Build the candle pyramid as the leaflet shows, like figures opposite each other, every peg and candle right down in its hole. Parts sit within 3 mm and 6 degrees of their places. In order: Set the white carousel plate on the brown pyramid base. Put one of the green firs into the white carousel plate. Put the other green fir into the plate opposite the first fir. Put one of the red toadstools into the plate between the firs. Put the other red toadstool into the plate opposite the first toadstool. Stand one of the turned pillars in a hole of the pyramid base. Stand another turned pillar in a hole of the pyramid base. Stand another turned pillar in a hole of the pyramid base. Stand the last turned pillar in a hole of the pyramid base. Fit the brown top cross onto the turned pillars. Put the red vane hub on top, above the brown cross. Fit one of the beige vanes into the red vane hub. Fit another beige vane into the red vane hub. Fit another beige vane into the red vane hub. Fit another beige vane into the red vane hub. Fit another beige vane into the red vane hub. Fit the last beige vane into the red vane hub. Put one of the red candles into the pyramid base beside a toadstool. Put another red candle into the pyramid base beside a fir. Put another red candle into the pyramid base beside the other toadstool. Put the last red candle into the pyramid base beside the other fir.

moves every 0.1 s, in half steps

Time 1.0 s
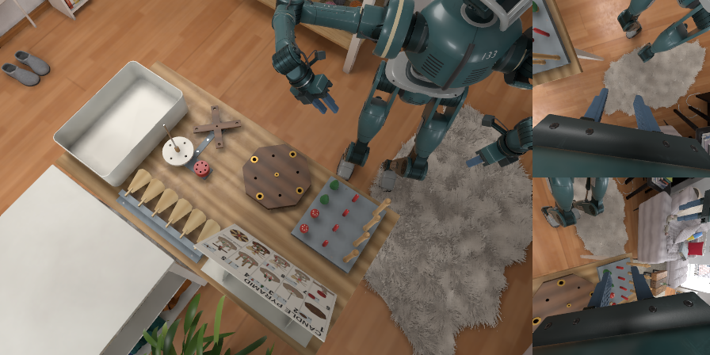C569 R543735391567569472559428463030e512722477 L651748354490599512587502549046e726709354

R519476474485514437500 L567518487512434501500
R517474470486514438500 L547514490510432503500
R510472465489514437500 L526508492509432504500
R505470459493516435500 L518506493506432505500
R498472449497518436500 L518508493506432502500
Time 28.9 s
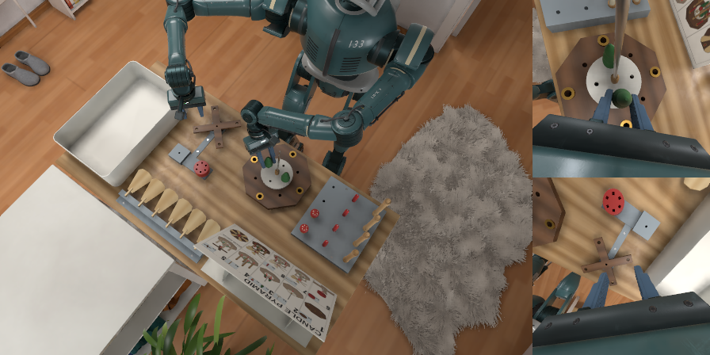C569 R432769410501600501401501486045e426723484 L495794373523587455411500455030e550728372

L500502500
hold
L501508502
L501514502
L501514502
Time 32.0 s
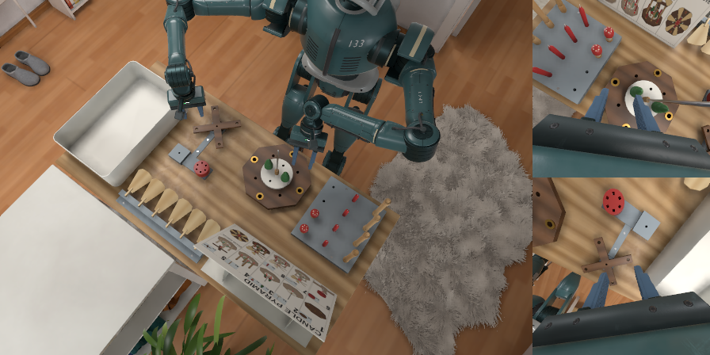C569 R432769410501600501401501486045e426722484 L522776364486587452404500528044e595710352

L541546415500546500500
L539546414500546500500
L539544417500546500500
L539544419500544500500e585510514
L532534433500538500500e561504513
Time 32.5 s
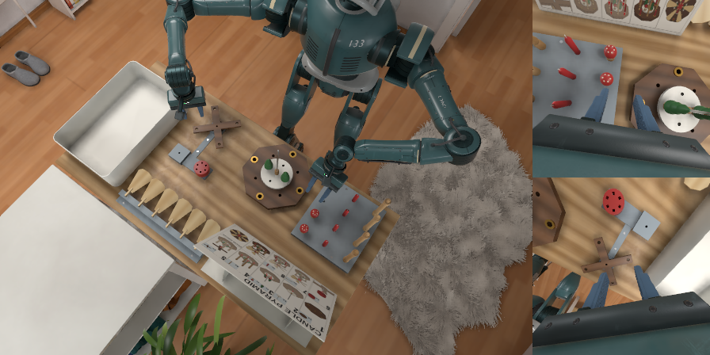C569 R432769410501600501401501486045e426722484 L534789340466587464426500568044e622716353

L525526449500528500500
L515516471500516500500
L505506488
L500500497498502501500
hold
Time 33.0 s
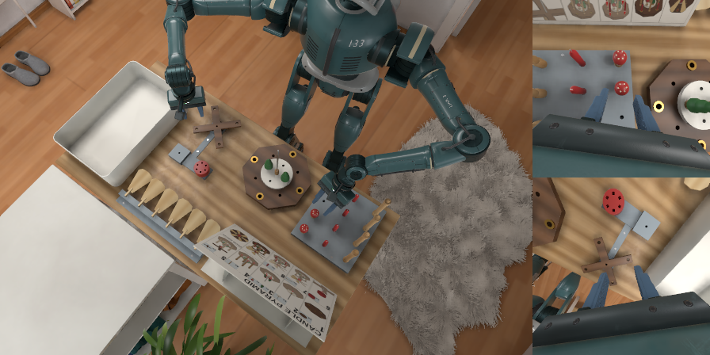C569 R432769410501600501401501486045e426722484 L537793332461587469437500577044e628717354

L500500500500500500500
L500500500
hold
L496508498
L489524493
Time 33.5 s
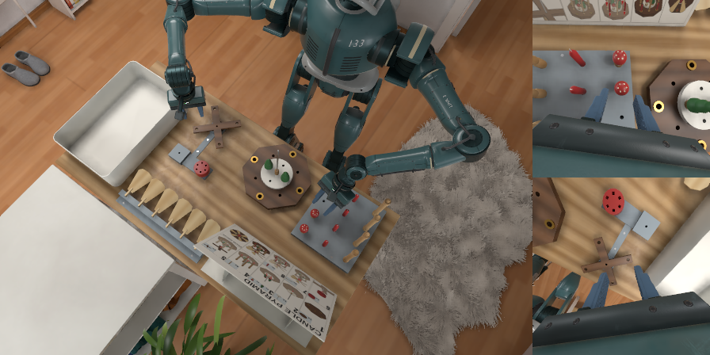C569 R432769410501600501401501486045e426722484 L537793332461586468437500577044e628717354

L482538489
L480540486
L484534487
L489524493
L495512497500500500500
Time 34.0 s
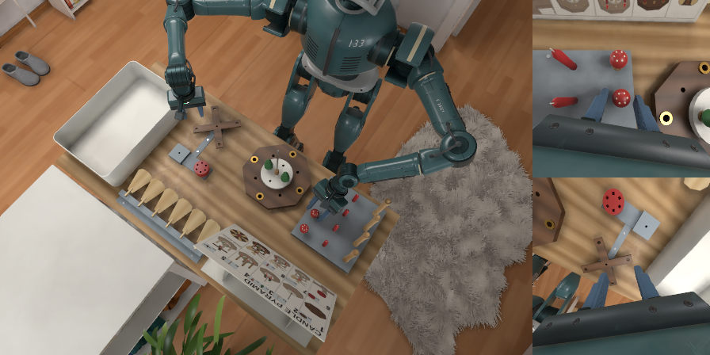C569 R432769410501600501401501486045e426722484 L533802329461587468437500577044e622722352

hold
hold
L500500500500500500460
L500500500500500500460
L500500500500500500462
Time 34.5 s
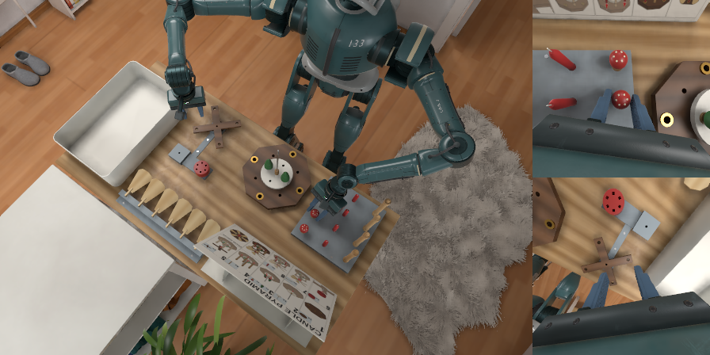C569 R432769410501600501401501486045e426722484 L533802329461587468437500577030e621723352

hold
hold
hold
L500490500
Re499500498 L498478501e500482500
L498464510
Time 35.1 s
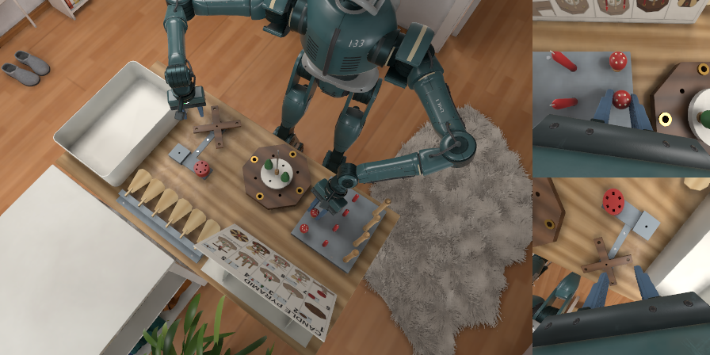C569 R432769410501600501401501486045e426722484 L533800329461587469437500577028e621721352

L492460525500498500500
L485468553500494500500
L475480579500494500500
L473488591500492500500e462498493
L471490596500492500500e451498492
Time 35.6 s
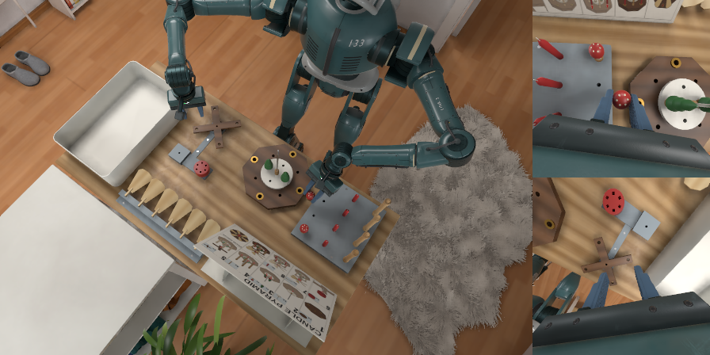C569 R432769410501600501401501486045e426722484 L528793344462586467433500575028e618719351

L471490596500492500500e441498493
L467490594502492499500
L458488589502492499500
L446490578500492500500
L436492560500494500500
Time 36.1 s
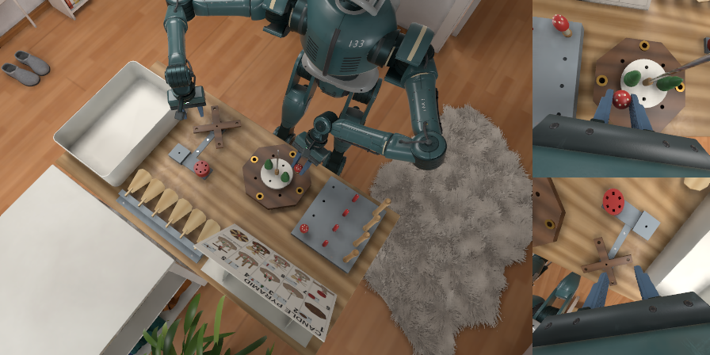C569 R432769410501600501401501486045e426723484 L518790368465587464428500569028e598720351

L434496543500494500500e414506513
L451508526e435508513
L473518515e465508509
L491516505e487510503
Le497508500
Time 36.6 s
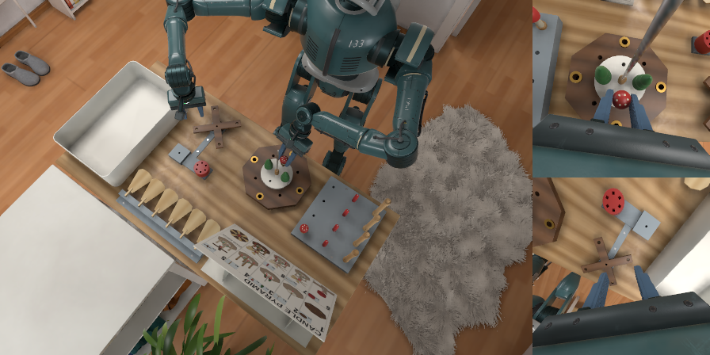C569 R432770410501600501401501486045e426723484 L507793374466587463426500567028e583722353

hold
hold
L502506499
L502512499
L502514499500498500500
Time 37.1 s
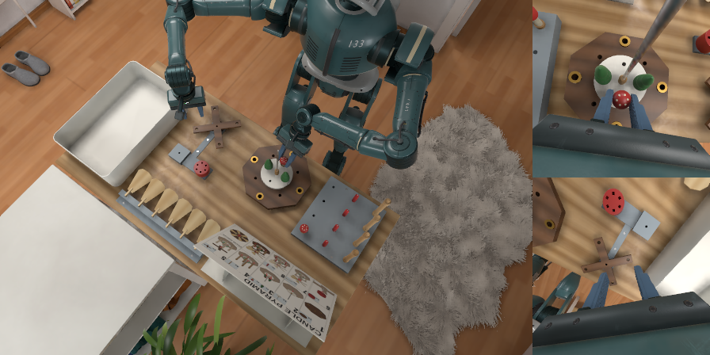C569 R432769410501600501401501486045e426723484 L508794374466587463426500567028e584723353

L500512500
L500512500
L500514500
L500514500
L498512501
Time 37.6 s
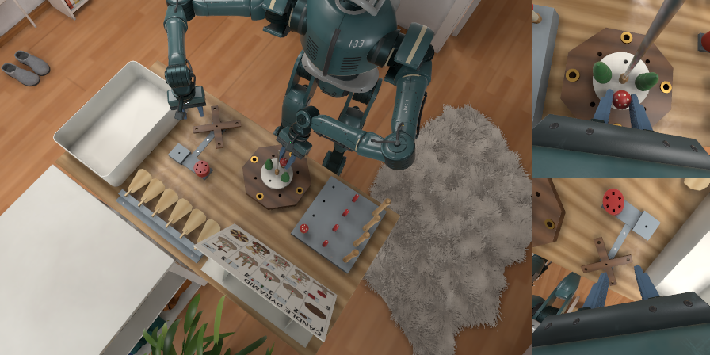C569 R432769410501600501401501486045e426723484 L508798374467587463425500567028e583726353

hold
hold
hold
L500502500500500500510
L500502500500500500508
hold
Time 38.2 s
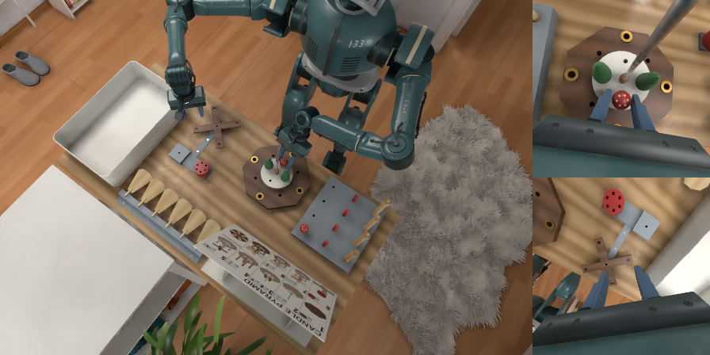C569 R432769410501600501401501486045e426723484 L507798374467587463425500567038e583726353

hold
L505490503
L512472511
Re499500498 L519452507500506500508e520464493
L525444495500516500500e542450491
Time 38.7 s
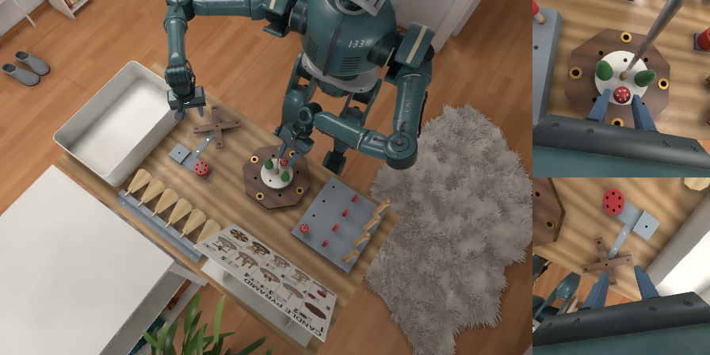C569 R432769410501600501401501486045e426723484 L509794376466587463426500567038e585723353

L527452467500532500500e576454488
L524470435500546500500
L521484414502556499500
L520490407502558499500
L518494411500558500500
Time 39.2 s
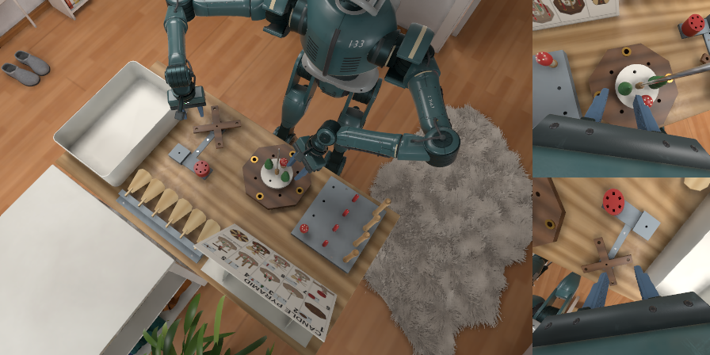C569 R432769410501600501401501486045e426723484 L515785362456587478455500589044e609714351

L518498416498554501500
L519502423500550500500
L517506425500548500500
L516510426498550501500e518546500
Re500494500 L519516423498554501500e503560497
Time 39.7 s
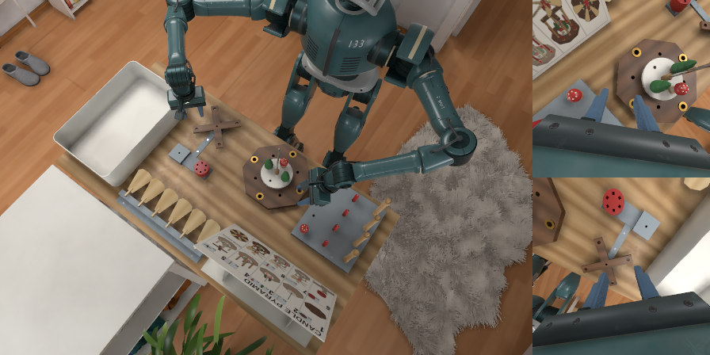C569 R432769410501600501401501486045e426723484 L520785341450587500499499600044e618718352

L524522417500558500500
L522526415500558500500
L524528417500558500500
L521522429498548501500
L515516447498536501500
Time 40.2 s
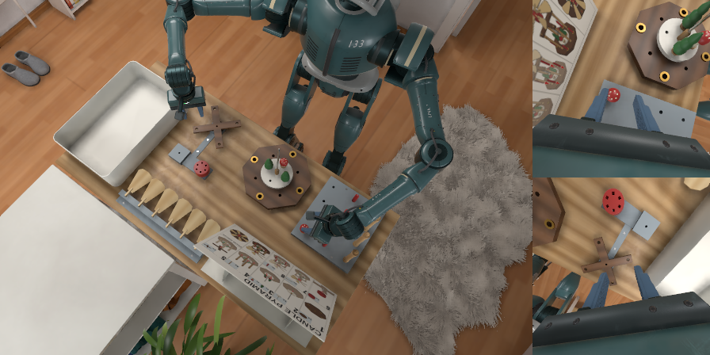C569 R432769410501600501401501486045e426722484 L526791319456586525547499588044e607731351

L510508468497522500500
L502504487
hold
hold
L494516505
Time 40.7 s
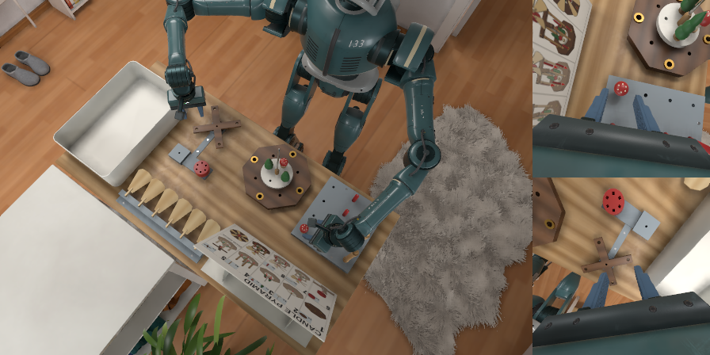C569 R432769410501600501401501486045e426722484 L528793314459586530559500581044e601732351

L488530510
L483540514
L482538513
L485530510
L492518506
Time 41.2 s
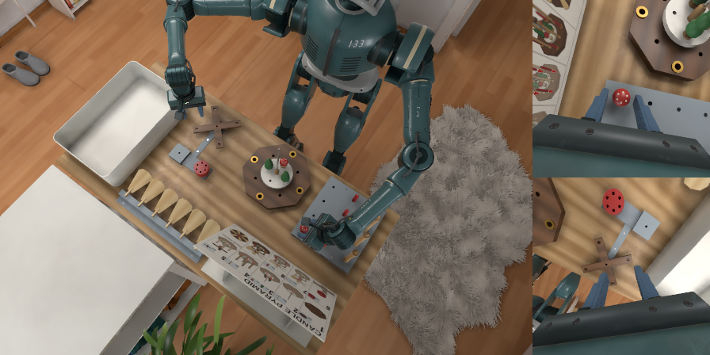C569 R432769410501600501401501486045e426722484 L524801317459586530559500581044e598736352

hold
L498502501
hold
L500500500499500498460
L500500500499500498460
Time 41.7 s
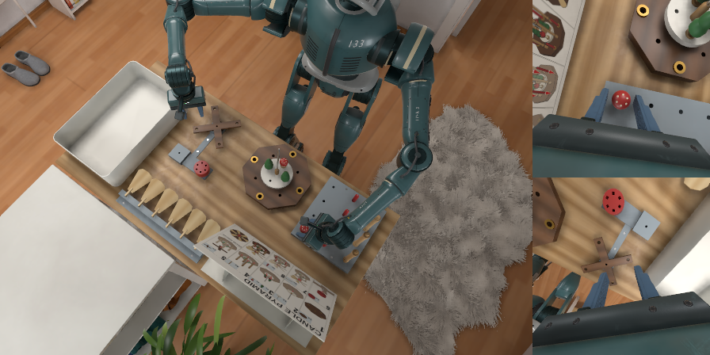C569 R432769410501600501401501486045e426722484 L523802317459587529558500581044e598737352

L502500499500500500460
L500500500500500500465
hold
hold
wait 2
L500490500
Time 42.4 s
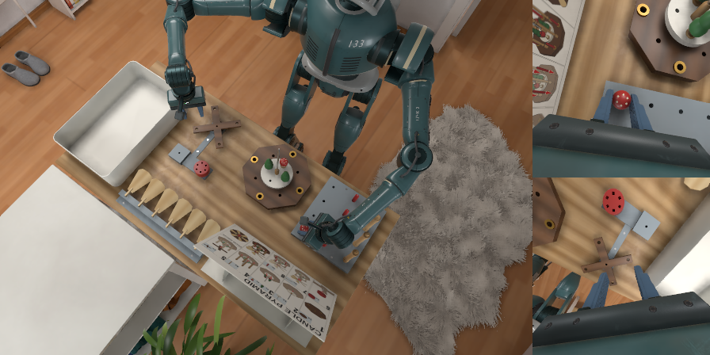C569 R432769410501600501401501486045e426722484 L523802317459587529558500581029e598737352

L498478501500502500500
L492464512500508500500
L482458528500516500500
L464466557500532500500
L448480584501548502500
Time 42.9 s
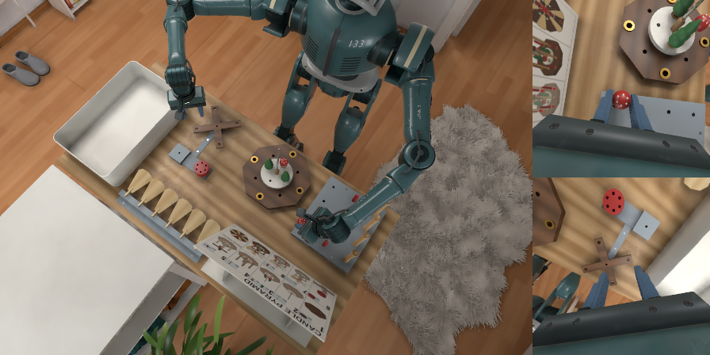C569 R432769410501600501401501486045e426722484 L519794324463587533568501573029e597733351

L441486598501554502500
L443486596500554500500
L444486595500556500500
L441488595502556499500
L445488589502552499500
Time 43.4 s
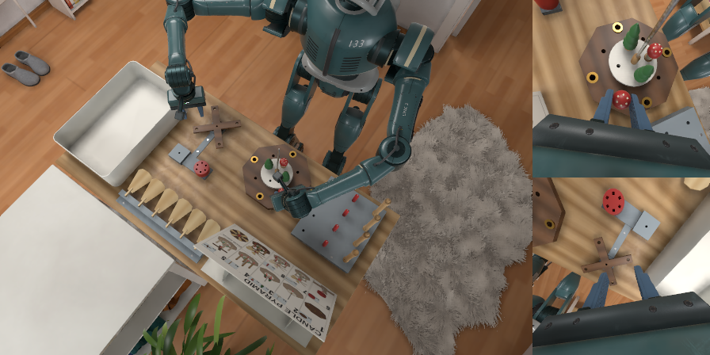C569 R432769410501600501401501486045e426722484 L504791349484587547595500531029e579732355

L450490580500546500500
L467506554500532500500
L482520531501518502500
L493518514501508502500
hold
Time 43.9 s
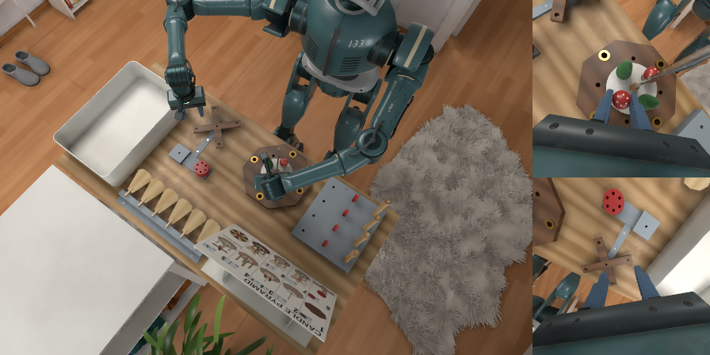C569 R432769410501600501401501486045e426722484 L496792362497586550600500506029e567734361

hold
hold
L500504500
L500508500
L501512502
L501512502
